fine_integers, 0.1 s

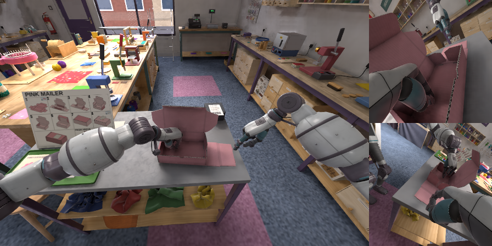R 636 -332 64, 0 -9 -100, 1 100 -9, 0, tips 45 96 117, 40 136 150, 7 50 81. L 652 50 23, 13 -6 -99, -61 78 -13, 0, tips 20 -53 151, 25 -65 155, 9 -56 79. Base. Head 0 42. Camera 193 1 605, 75 0 -67, 0 -100 0
63576,-33158,6401,-236,-31358,1416,0,4486,9608,11718,4019,13632,14976,716,4960,8083,65192,5039,2299,-9959,28681,-1544,0,1952,-5294,15149,2499,-6480,15487,854,-5586,7873,0,0,0,-4,7330

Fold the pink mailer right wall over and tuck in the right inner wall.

61954,-34657,4001,-774,-31246,1412,0,4489,9584,11700,4028,13646,14980,715,4962,8059,65400,5020,-96,-9996,28713,-1528,0,2555,-8151,13789,3093,-3220,13874,857,-5589,7862,0,-10,-2,-14,7328
